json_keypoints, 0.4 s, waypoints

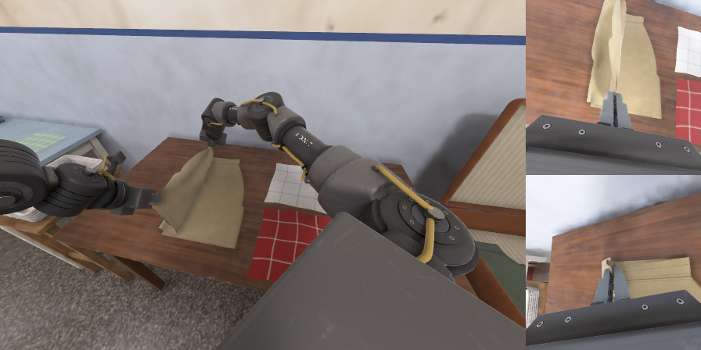R 828 -382 236, 61 -16 -78, -62 -70 -35, 6. L 566 -51 322, 34 -48 -81, -82 -58 0, 3. Base. Head -43 43. Camera 111 -57 721, 54 -50 -68, -68 -73 0
{"right": {"points": [755.2, -363.0, 328.7, 836.4, -372.8, 240.0, 820.5, -390.7, 231.1]}, "left": {"points": [525.2, 6.8, 419.2, 556.4, -57.1, 321.9, 575.0, -44.0, 321.9]}, "base": [0.0, 0.0, 0.000], "head": [-0.750, 0.750]}

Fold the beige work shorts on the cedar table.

{"right": {"points": [741.1, -374.1, 315.5, 821.4, -383.9, 226.1, 806.2, -400.8, 217.6]}, "left": {"points": [491.2, -18.2, 399.3, 520.8, -82.3, 301.4, 541.4, -67.8, 301.3]}, "head": [-0.747, 0.750]}
